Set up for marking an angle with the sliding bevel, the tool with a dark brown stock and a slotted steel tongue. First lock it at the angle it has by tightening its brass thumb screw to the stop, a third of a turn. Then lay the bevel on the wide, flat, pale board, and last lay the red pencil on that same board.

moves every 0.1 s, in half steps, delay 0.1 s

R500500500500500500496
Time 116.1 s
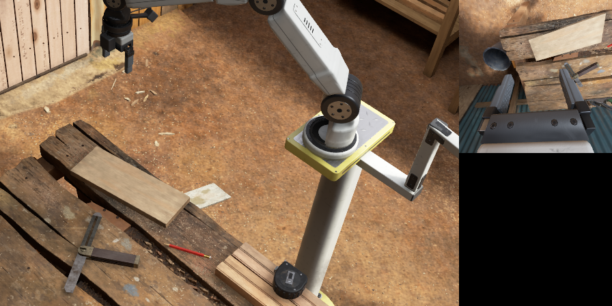C546 R460801608500600500575500433068

R499508484500488500500
R496522459500470500494
R492534435500452500500
R489544418500438500494
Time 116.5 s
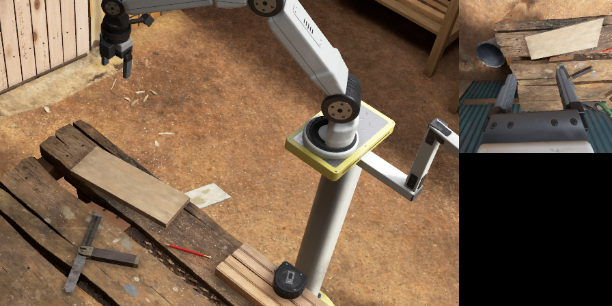C546 R459805601500600500586500449058

R489550407500428500500
R488552403500426500494
R488552403500426500500
R488552403500428500494
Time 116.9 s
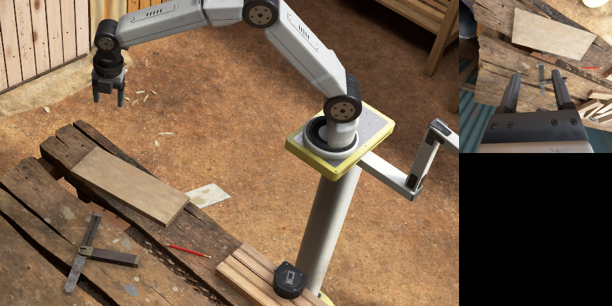C546 R457816581500600500600500500046

R488550403500428500500
R488552403500426500494
R488552403498426501500
R488552403498426501494
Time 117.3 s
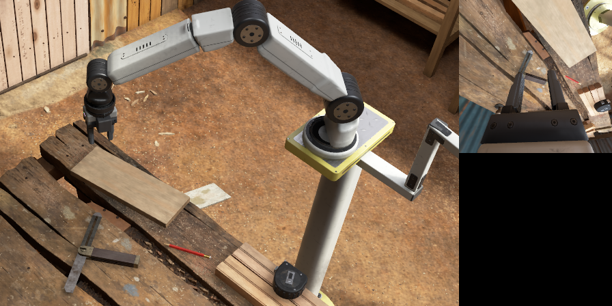C546 R455825563500600500589500545034

R488554403500426500500
R488558401500428500495
R488564401500430500500
R489572405500432500497
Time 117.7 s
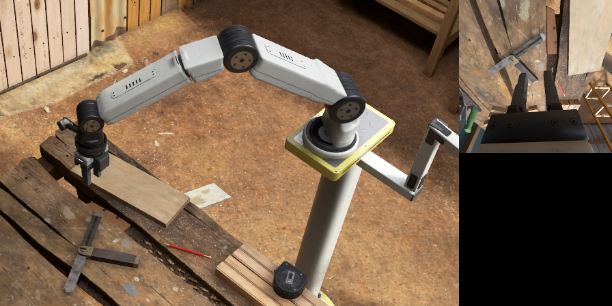C546 R452839539500600500549500587023

R491580413498442501500
R490588423498454501500
R492582442500470500500
R496570461500484500500
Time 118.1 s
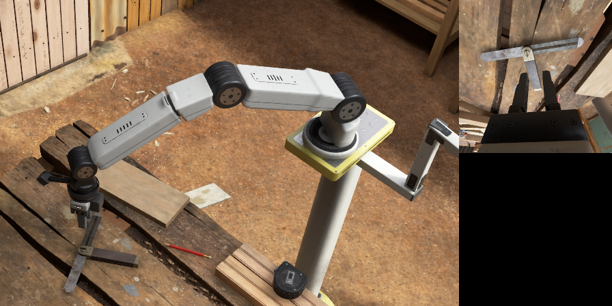C546 R450856523500600500516500599020

R498546480
hold
hold
hold
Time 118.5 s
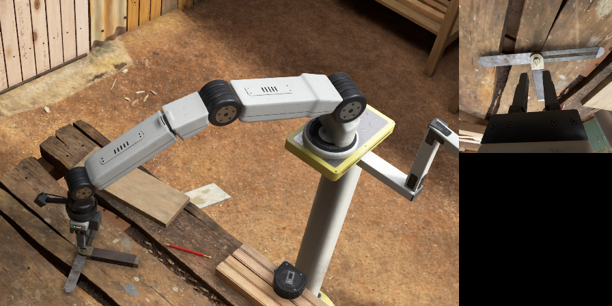C546 R450862521500600500513500599020

hold
R499522503
R499542504
R499544504500498500500
R499530503
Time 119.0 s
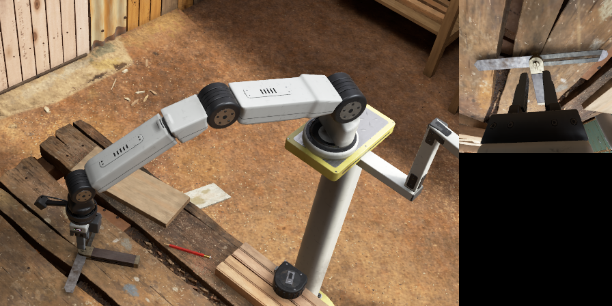C546 R450868521500600500514500599020

R499520503
R498512501
hold
hold
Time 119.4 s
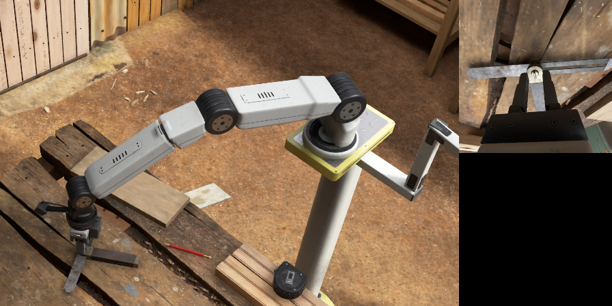C546 R449872521500600500513500599020

hold
R500500500500500500480
hold
hold
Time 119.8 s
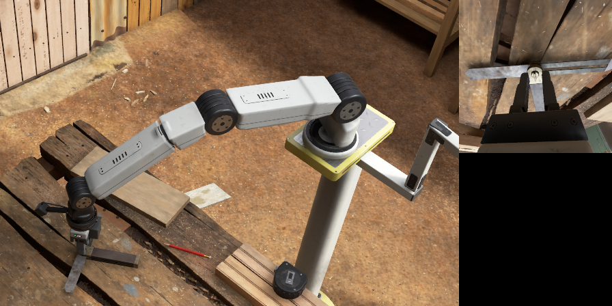C546 R449872521500600500513500599002

hold
R500502500
R500504500
R500506500500512500500
R500506500500534500500
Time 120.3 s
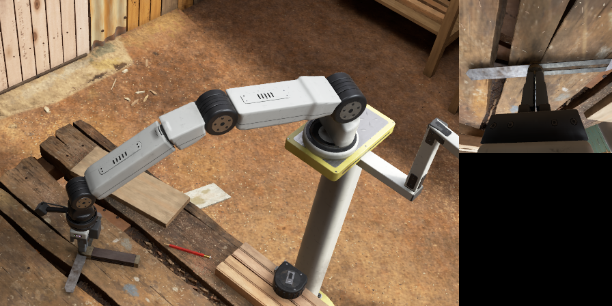C546 R449872521500600500516500599002

R500506500500558500500
R500506500500574500500
R500506500500586500500
R500506500500596500500
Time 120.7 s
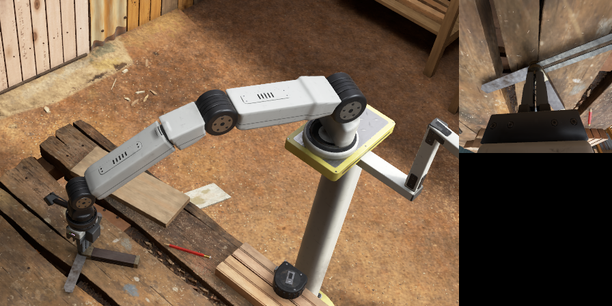C546 R449872521500600500561500580002

R500506500500600500500
R501506502500602500500
R501506502500602500500
R501506502500602500500
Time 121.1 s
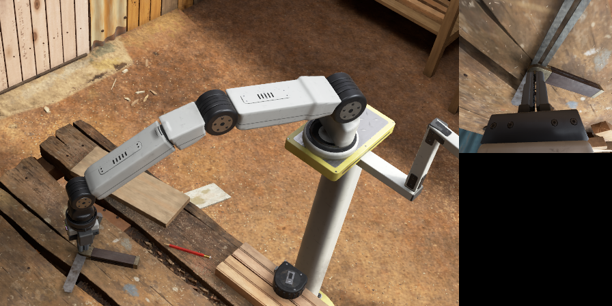C546 R449872521500600500598500520002

R503506501500600500500
R503506501500594500500
R502506499500586500500
R502506499499576498500
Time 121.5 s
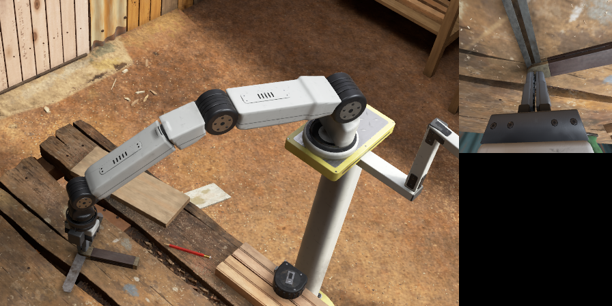C546 R449872521499600500589501455002

R502506499499560498500
R503502501500534500500
R503500501500514500500
R500500500
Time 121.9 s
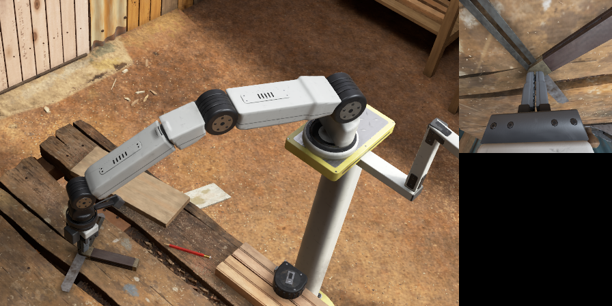C546 R450872522500600500573500432002

hold
hold
R500500500500500500514
hold
